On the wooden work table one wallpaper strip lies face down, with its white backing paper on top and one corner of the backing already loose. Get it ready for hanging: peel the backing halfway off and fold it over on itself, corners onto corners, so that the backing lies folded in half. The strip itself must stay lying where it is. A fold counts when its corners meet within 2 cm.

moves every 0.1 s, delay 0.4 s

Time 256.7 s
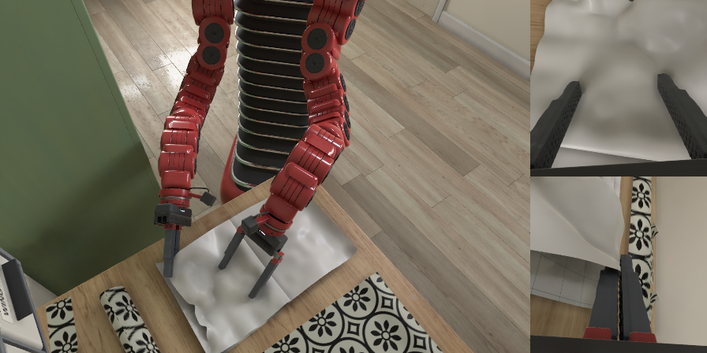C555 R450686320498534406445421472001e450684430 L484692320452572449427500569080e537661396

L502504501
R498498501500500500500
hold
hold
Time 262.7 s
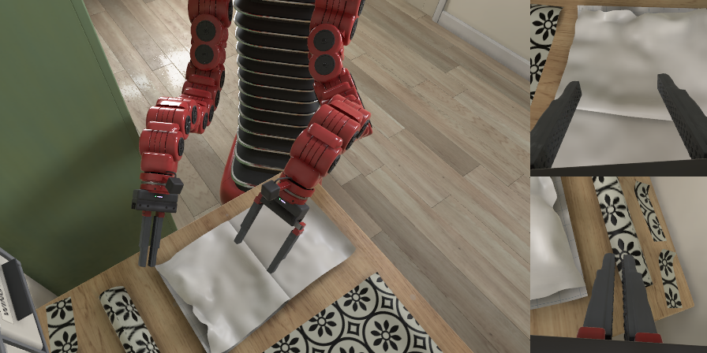C555 R440674322489550414417448480007e451670420 L496671328453572449427501568080e550651396

L524484514e511497500
L515489510
hold
hold
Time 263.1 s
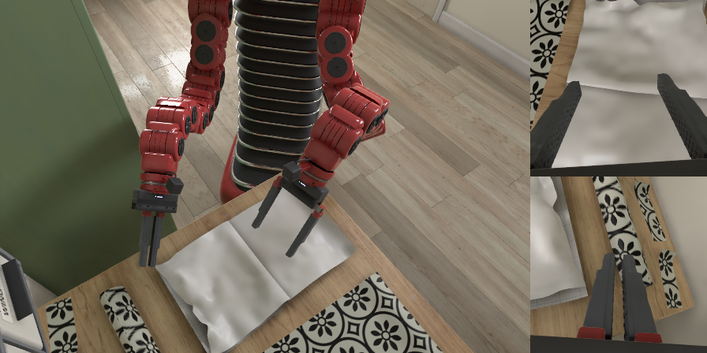C555 R440674322489550414417448480007e451670420 L504666333453572449427501568080e554651396

hold
hold
hold
hold
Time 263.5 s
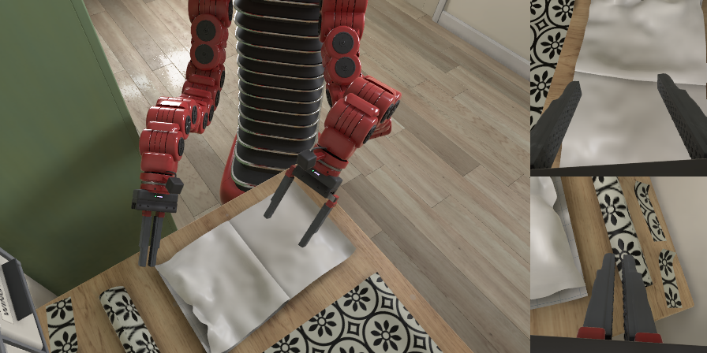C555 R440674322489550414417448480007e451670420 L509663336453572450427500569080e557651397

L501499501
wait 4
R515487498504498497540
R529475495507496494540
R542463492510494491540
R543462493511494491540
